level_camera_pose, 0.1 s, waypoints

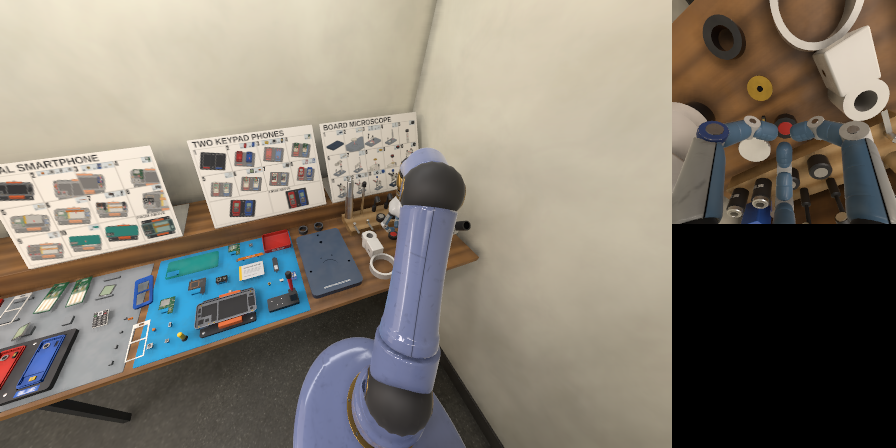R 222 586 582, -1 100 -1, -74 0 67, 16, tips 0 -16 132, 14 8 132, -13 8 132. Base. Camera 648, 0 69 72, 100 0 0
R555646396499600499426500567016t500500500i500500500m500500500 B500500500

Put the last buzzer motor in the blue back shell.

R557648397501600499413501550016i501500500m499500500
